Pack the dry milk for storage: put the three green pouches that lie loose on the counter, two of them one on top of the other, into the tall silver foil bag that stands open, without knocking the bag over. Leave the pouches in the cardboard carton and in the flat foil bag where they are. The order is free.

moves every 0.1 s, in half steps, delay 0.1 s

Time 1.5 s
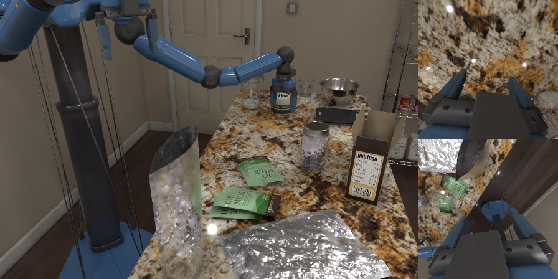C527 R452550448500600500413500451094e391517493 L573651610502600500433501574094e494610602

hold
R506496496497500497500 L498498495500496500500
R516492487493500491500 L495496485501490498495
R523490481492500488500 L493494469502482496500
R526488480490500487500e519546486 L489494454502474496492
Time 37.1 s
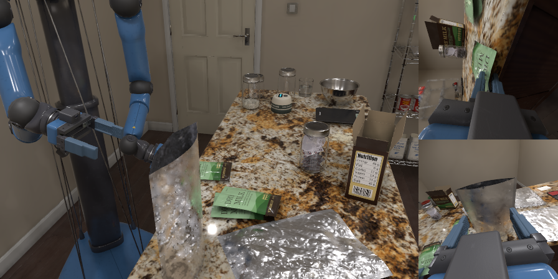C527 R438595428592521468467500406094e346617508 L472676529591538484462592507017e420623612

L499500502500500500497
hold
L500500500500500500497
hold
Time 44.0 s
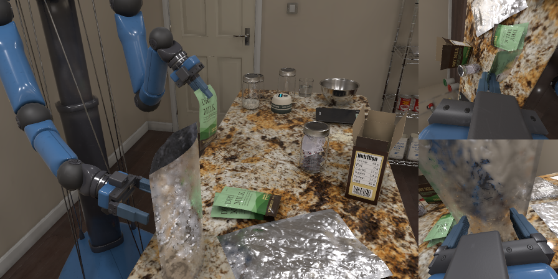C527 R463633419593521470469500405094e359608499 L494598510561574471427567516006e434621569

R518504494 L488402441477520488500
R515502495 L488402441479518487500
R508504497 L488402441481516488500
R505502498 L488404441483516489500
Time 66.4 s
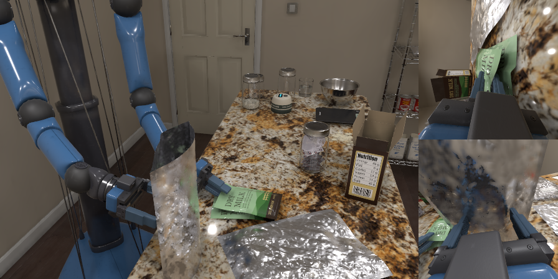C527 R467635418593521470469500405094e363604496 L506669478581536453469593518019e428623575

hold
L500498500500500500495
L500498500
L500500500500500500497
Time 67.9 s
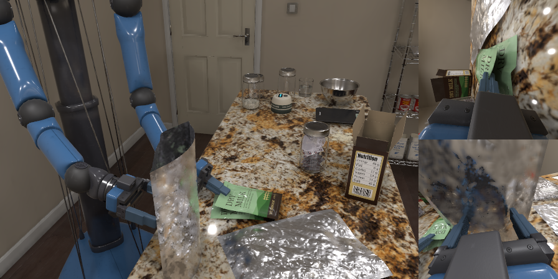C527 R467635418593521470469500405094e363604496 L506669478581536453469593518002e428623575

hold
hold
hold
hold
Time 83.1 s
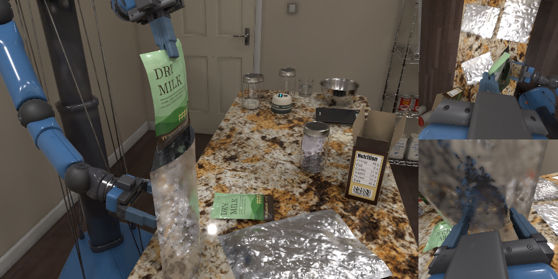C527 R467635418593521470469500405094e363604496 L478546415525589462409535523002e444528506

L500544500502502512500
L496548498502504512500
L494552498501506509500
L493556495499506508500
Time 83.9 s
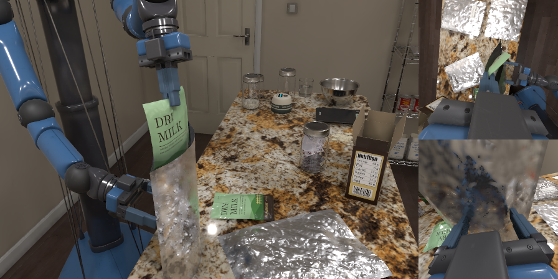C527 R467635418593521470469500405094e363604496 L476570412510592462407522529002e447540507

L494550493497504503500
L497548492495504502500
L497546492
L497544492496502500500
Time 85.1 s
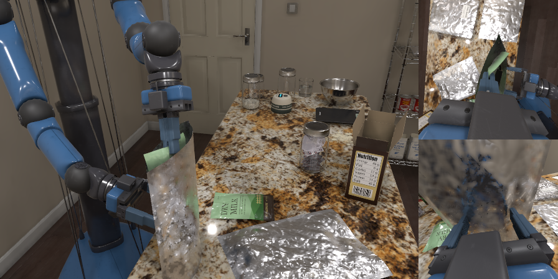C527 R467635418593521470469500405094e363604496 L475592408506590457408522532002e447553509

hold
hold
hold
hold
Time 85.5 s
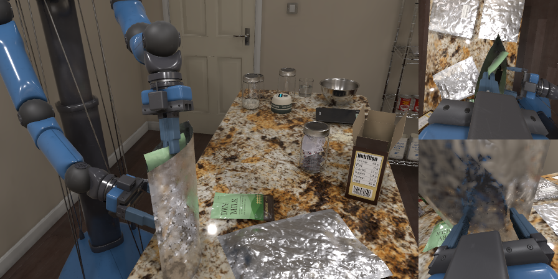C527 R467635418593521470469500405094e363604496 L475592409506590457408522532002e447553509

hold
hold
hold
hold
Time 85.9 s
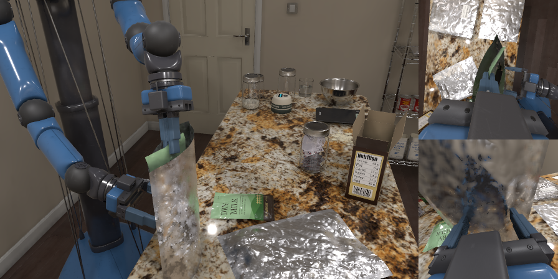C527 R467635418593521470469500405094e363604496 L475592409506590457408522532002e447553509

hold
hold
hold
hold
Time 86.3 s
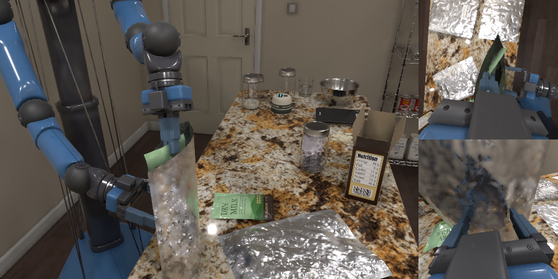C527 R467635418593521470469500405094e363604496 L475592409506590457408522532002e447553509

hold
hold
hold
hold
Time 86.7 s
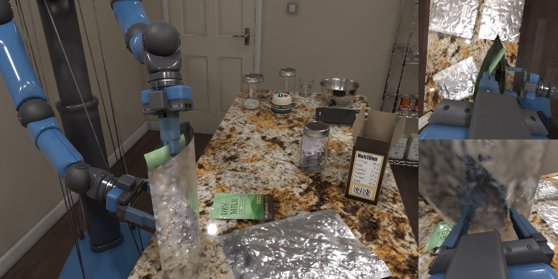C527 R467635418593521470469500405094e363604496 L475592409506590457408522532002e447553509

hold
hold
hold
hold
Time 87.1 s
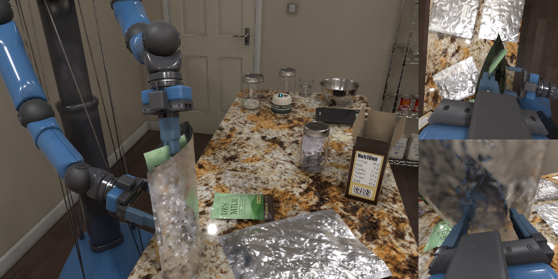C527 R467635418593521470469500405094e363604496 L475592409506590457408522532002e447553509

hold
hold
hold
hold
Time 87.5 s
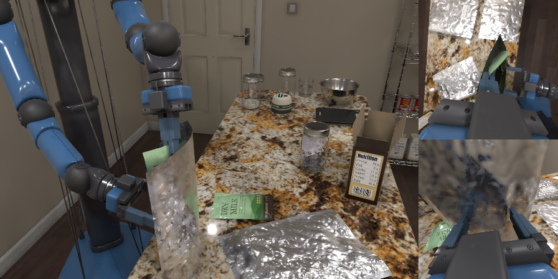C527 R467635418593521470469500405094e363604496 L475592409506590457408522532002e447553509

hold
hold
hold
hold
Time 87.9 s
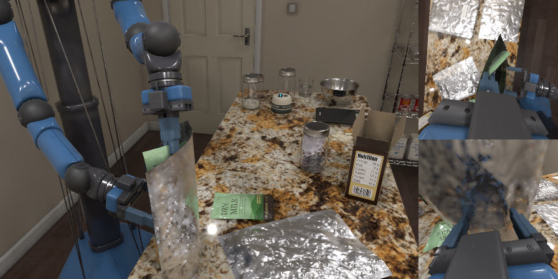C527 R467635418593521470469500405094e363604496 L475592409506590457408522532002e447553509

L503498499498500499514
L505498498
L507500499500500500500
L507496499
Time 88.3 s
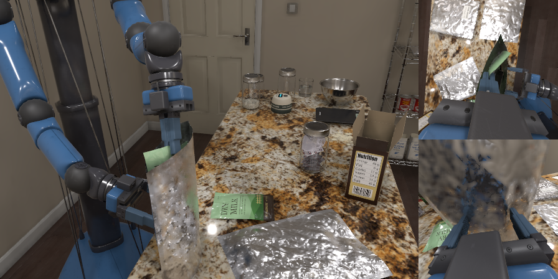C527 R467635418593521470469500405094e363604496 L476592408507590457408522532002e447553509

L505486504
L502474510
L503458519501498498500
L504442526502496496500
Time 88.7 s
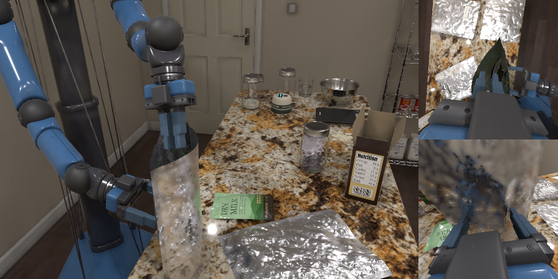C527 R467635418593521470469500405094e363604496 L477588409507590457408522532016e448552509

L511442537503496497500
L519448549504494495504
L528458564504490491500
L534472575503488488507
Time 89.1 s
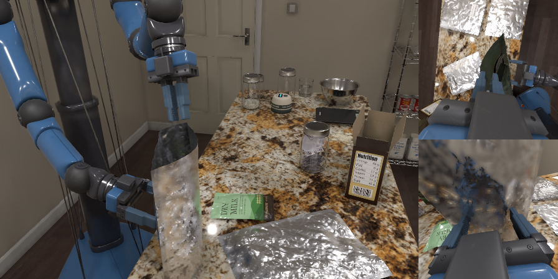C527 R467635418593521470469500405094e363604496 L480576418512590459407525528016e449556510

L540486586504486486500
L544496592502486484500
L545510595503486482500
L544522592503486482505
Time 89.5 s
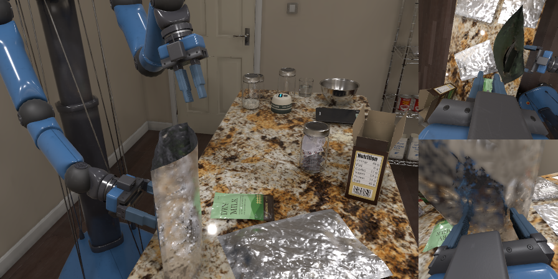C527 R467635418593521470469500405094e363604496 L489573437526588462408536519023e450570516

L542538587504488484500
L541552580506490485500
L540568571512490488500
L538578559515490491503
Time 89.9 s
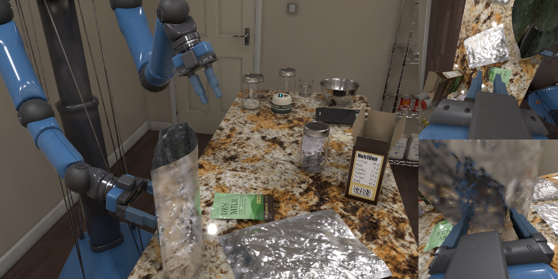C527 R467635418593521470469500405094e363604496 L498583456540586467412546513028e451586526

L536586550515490495500
L533592542517490496500
L529598534515492495500
L527600529510494496503
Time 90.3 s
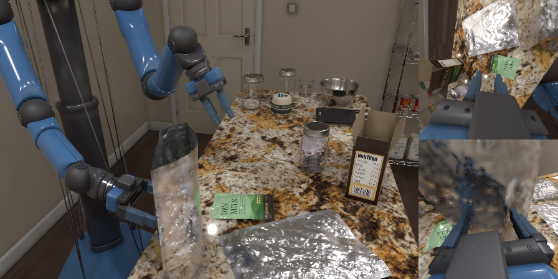C527 R467635418593521470469500405094e363604496 L505602466545587481413548512031e450596534

L528602522508494497500
L527600518506496496500
L525602513504496495500
L525604508504498495500
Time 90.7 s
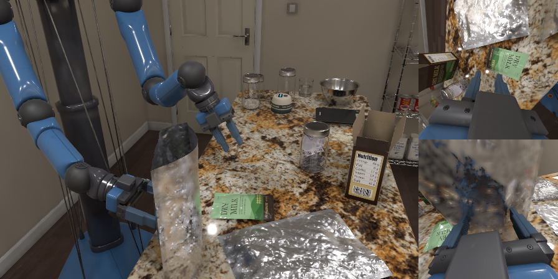C527 R467635418593521470469500405094e363604496 L512625471548587488414549511034e448604542

L525604508504498495500
L524602506504498495503
L520594504502498494500
L516580502502498496500
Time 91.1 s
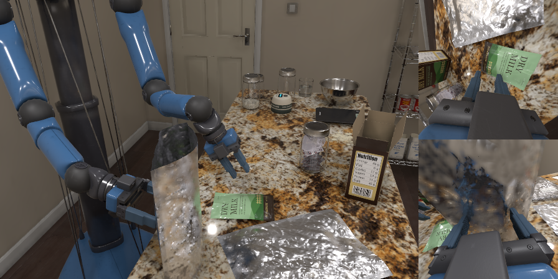C527 R467635418593521470469500405094e363604496 L517648472551585492415552511035e447606546

L513558501
L509534499501500498500
L504514502
hold
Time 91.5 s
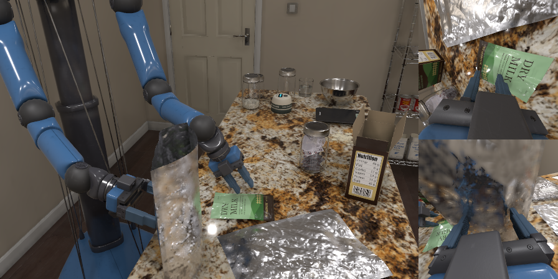C527 R467635418593521470469500405094e363604496 L520660472553585493416553511037e448606545

hold
L500498500
hold
hold
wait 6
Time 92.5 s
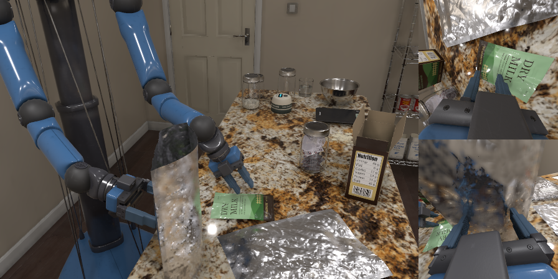C527 R467635418593521470469500405094e363604496 L520660472553585493416553511037e448606545

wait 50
L503512499499500502500
L507526499500500504500
L509538499500500504500
L509544499500502506500
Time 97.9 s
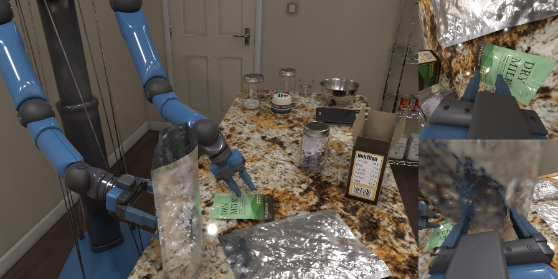C527 R467635418593521470469500405094e363604496 L521664472551586493415552511037e449605544

L500534500
L488520504
L468510508
L452502512
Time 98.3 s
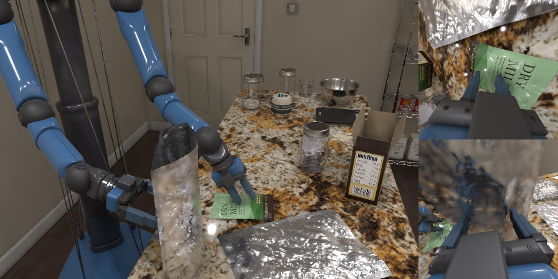C527 R467635418593521470469500405094e363604496 L520670472549587493414550512037e450604544

L438500513501502498500
L429502514500504496500
L426502517
L426500517501504498500
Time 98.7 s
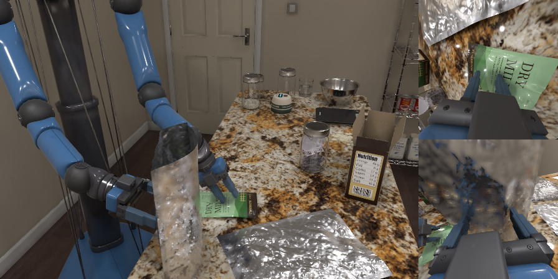C527 R467635418593521470469500405094e363604496 L506670475551586491415552513037e442611550

L426500517501504498500
L428502518499502497500
L427502515499502497500
L428500516501504498500
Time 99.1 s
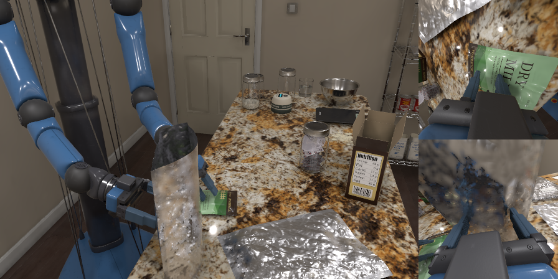C527 R467635418593521470469500405094e363604496 L490670479553584490417554515037e433617559

L437494515501504498500
L450488512500502496500
L471480507499500493500
L486476503498500490500
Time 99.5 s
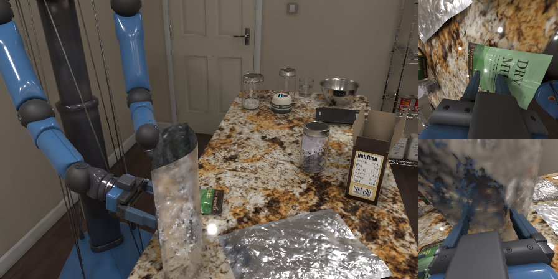C527 R467635418593521470469500405094e363604496 L478668481555583488419556517037e427620565

L472484504496504488500
L451492508496508483500
L436496513496512479500
L430496512493512475500
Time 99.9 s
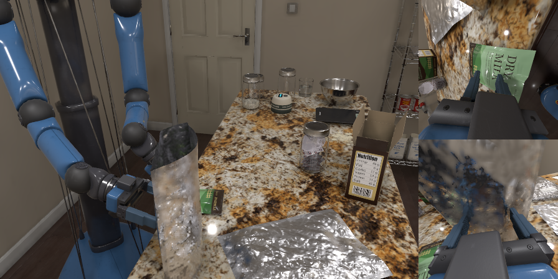C527 R467635418593521470469500405094e363604496 L470665483563576484427565518037e423622570

L431500515491512475500
L435502516491514475500
L443506517492514473500
L452512517490512472500
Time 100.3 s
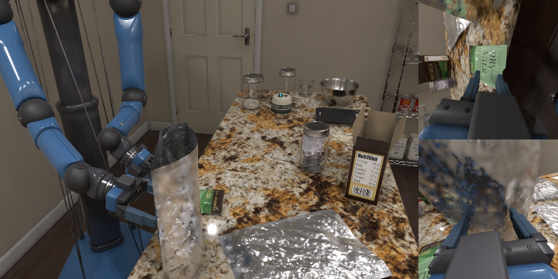C527 R467635418593521470469500405094e363604496 L455665486575561472443580520037e419624581

L462518514490510472500
L472524510489506474500
L484520506491504481500
L490514502495502487500
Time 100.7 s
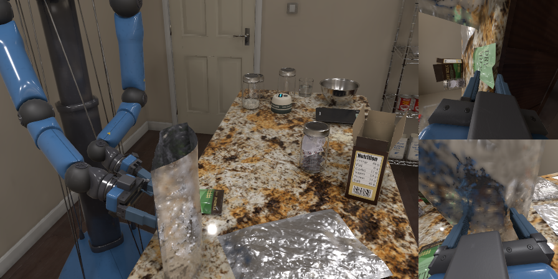C527 R467635418593521470469500405094e363604496 L447670489583542463462591517037e418625585

hold
L500502500
hold
L499500502500500500500
